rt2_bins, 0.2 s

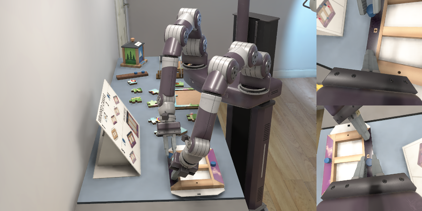R 451 117 869, 35 57 -75, 86 -52 0, 19. L 505 208 836, 4 -56 -83, -76 52 -38, 0. Base. Camera 1219 1126 1692, -52 -74 -43, -81 59 -3

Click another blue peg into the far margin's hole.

0 128 130 127 128 128 128 254 128 128 128 128 128 128 255 128 128 128
